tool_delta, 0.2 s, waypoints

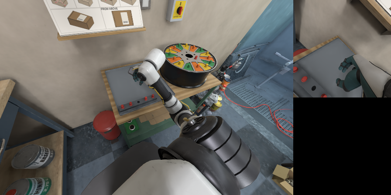R -27 421 443, 1 100 0, -58 0 81, 27, tips 15 26 124, 24 67 125, 6 68 126, -10 40 66, -21 39 60. Base. Head -40 49. Camera 1371, 4 80 60, 100 -5 0

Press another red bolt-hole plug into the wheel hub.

R548480535500500481499t500499500i500500500m500500500r500500500l500500500 B500500500 E500500
